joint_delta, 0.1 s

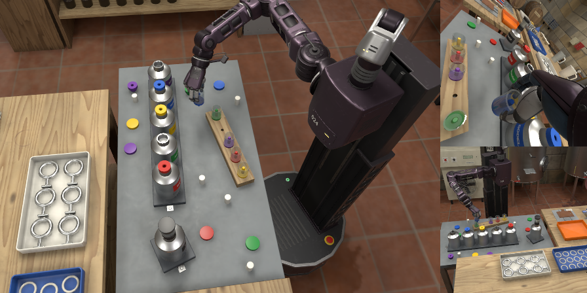R joints 83 102 -100 111 111 -44 -44, 348 -390 198, -1 0 -100, 78 63 -1, 35, tips 13 9 105, 20 57 105, 5 57 106, -8 35 47, -18 35 43. Torso joints 701. Base. Camera 715 400 1250, -27 -45 -85, -88 47 4

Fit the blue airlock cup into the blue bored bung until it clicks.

R526454544380553410447486t501515498i499491498m499493498r499501499l500499501 B500500500
